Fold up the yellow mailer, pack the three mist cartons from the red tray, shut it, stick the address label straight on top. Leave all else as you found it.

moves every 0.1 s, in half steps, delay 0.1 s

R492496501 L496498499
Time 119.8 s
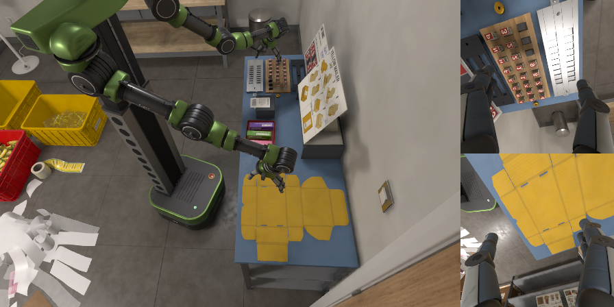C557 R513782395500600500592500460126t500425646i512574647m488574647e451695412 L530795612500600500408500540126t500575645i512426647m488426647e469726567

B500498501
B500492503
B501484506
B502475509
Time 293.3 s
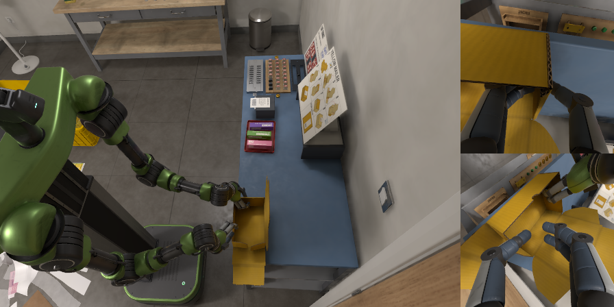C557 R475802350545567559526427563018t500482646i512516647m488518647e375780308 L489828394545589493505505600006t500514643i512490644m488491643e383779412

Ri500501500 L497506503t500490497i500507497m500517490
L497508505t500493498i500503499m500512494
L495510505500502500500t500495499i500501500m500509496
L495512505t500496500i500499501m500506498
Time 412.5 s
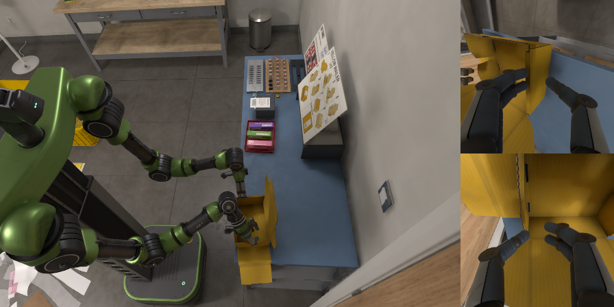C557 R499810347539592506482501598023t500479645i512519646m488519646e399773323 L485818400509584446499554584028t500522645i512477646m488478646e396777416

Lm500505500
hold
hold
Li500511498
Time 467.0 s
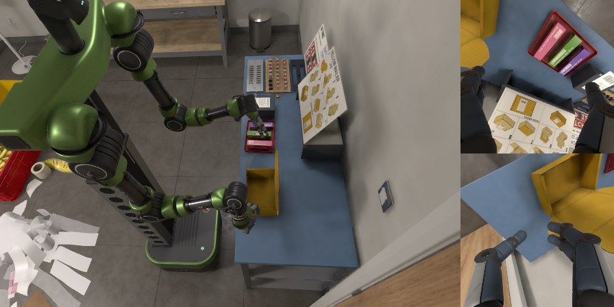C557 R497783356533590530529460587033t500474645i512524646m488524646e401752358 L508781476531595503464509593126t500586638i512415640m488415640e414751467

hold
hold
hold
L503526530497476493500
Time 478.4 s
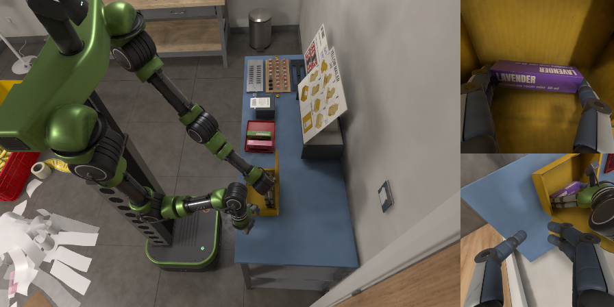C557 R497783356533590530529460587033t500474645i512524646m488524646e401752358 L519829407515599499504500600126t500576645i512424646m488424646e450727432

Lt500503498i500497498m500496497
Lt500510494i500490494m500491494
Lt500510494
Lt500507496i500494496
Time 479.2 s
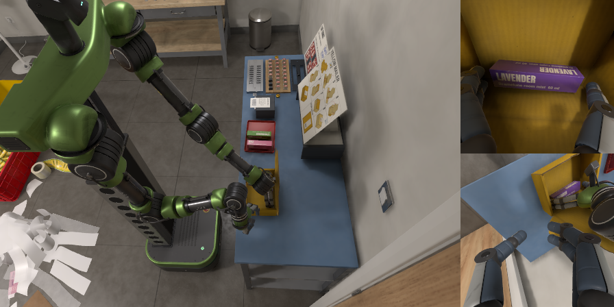C557 R497783356533590530529460587033t500474645i512524646m488524646e401752358 L519829407515599499504500600126t500587638i512414639m488414639e450727432

L497414503
L495392505
L488396524
L477414546
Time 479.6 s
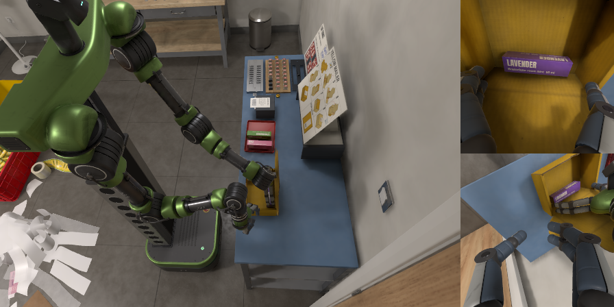C557 R497783356533590530529460587033t500474645i512524646m488524646e401752358 L519816407516599499504500600126t500586639i512414639m488414639e442735437

L465444578
L456466601500498500500
L456486617499488498500
L463496623497474495500
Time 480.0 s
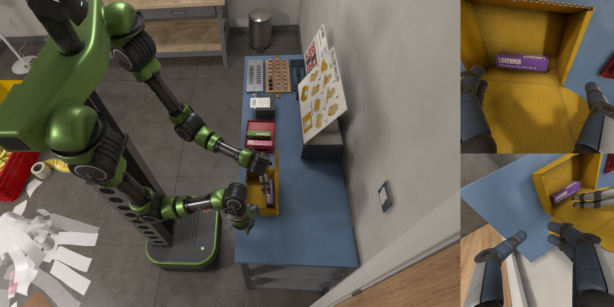C557 R497783356533590530529460587033t500474645i512524646m488524646e401752358 L513806419516599499504501600126t500586639i512414639m488414639e432743447

L476504628494454492500
L488510629490438489500
L495514628489428487500
L497514629487424487500
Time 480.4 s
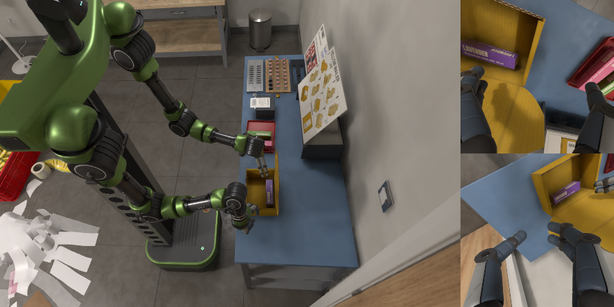C557 R497783356533590530529460587033t500474645i512524646m488524646e401752358 L510807441520598499478506597126t500586639i512414639m488414639e423748457

L497514629487422487500
L497514629487422485500
L495514628487422485500
L497514629489424487500
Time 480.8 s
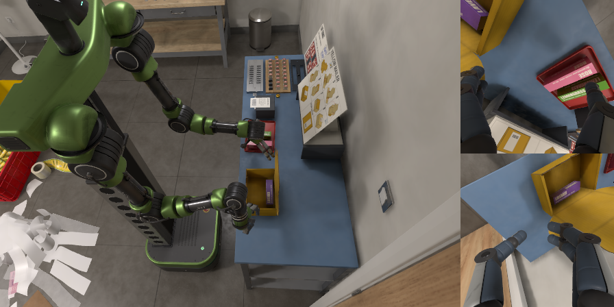C557 R497783356533590530529460587033t500474645i512524646m488524646e401752358 L510810462528596502438517577126t500586639i512414639m488414639e420749463

L497514627487424487500
L497516627487424487500
L497516627487424487500
L497514625489424487500
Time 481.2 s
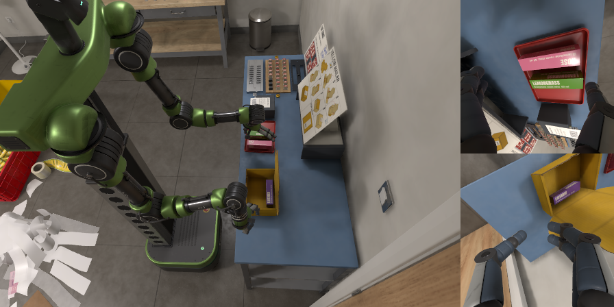C557 R497783356533590530529460587033t500474645i512524646m488524646e401752358 L510812484534594508413527542126t500586639i512414639m488414639e420749469

L498510594492442490500
L498504553
hold
hold
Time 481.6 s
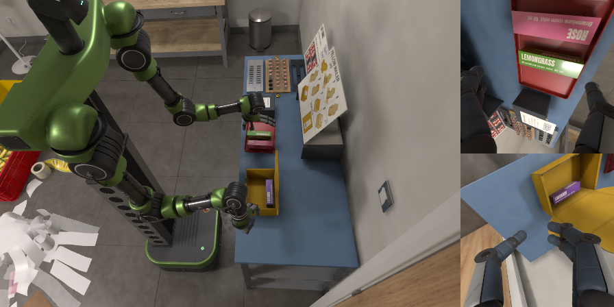C557 R497783356533590530529460587033t500474645i512524646m488524646e401752358 L510814498535593514407533512126t500586639i512414639m488414639e422749473

hold
hold
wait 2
L499500498
hold
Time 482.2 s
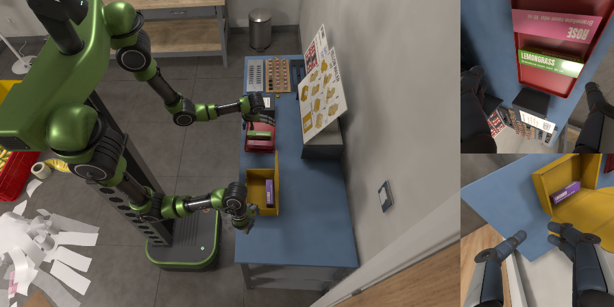C557 R497783356533590530529460587033t500474645i512524646m488524646e401752358 L510814498535593515407533512126t500586639i512414639m488414639e422749473

hold
hold
L502522500493496521500
L503544503486492542500
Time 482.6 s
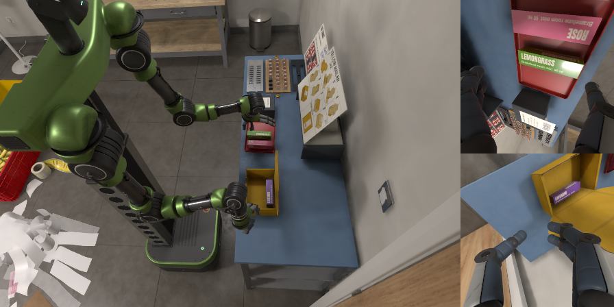C557 R497783356533590530529460587033t500474645i512524646m488524646e401752358 L510814498535593515407533512126t500586639i512414639m488414639e422749473

L507554504483492556500
L506554501483496554500
L502544500489498538500
L496538499
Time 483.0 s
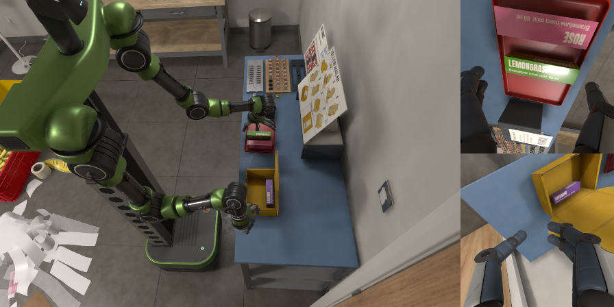C557 R497783356533590530529460587033t500474645i512524646m488524646e401752358 L511823498510599508401509507126t500586639i512414639m488414639e441741477

L492528498498500508500
L492522498
L496512499
hold
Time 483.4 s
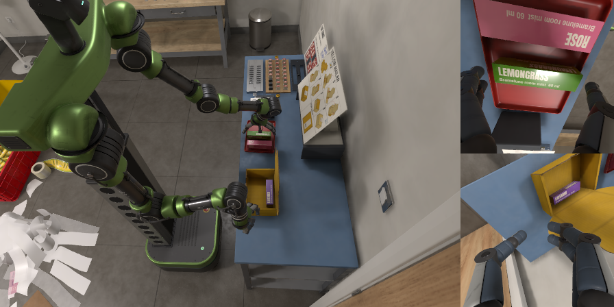C557 R497783356533590530529460587033t500474645i512524646m488524646e401752358 L510828498500600505400500507126t500586639i512414639m488414639e451735479

hold
hold
hold
hold
